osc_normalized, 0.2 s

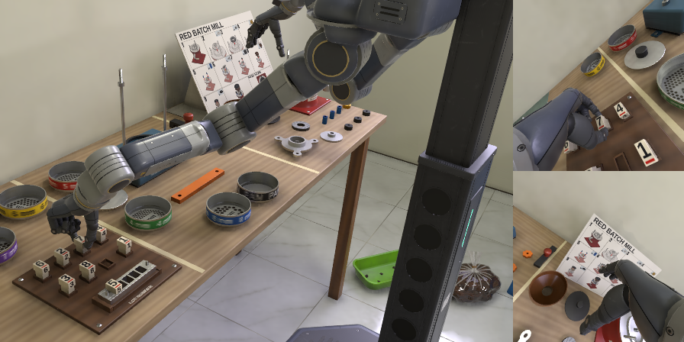R 553 -248 251, 0 0 -100, 100 0 0, 96, tips 15 -12 123, 21 106 124, 4 106 125, -13 107 122, -28 104 102. L 439 535 41, 0 0 -100, -100 -6 0, 11, tips 15 -27 124, 16 -64 125, 7 -44 71, -10 -40 63, -21 -40 57. Base. Camera -370 1111 742, 49 -73 -48, -81 -59 7

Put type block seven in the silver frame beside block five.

[0.000, 0.000, 0.000, 0.000, 0.000, 0.000, -1.00, 0.000, 0.000, 0.000, 0.000, 0.000, 0.000, 0.000, 0.000, 0.000, 0.000, 0.000, 0.000, 0.000, 0.000, 0.000, -0.007, -0.002, 0.064, 0.000, 0.000, 0.000, 1.00, 0.000, 0.000, 0.000, 0.000, 0.000, 0.000, 0.000, -0.001, -0.015, 0.001, -0.001, -0.015, 0.005, -0.007, -0.009, 0.000, 0.000, 0.000]
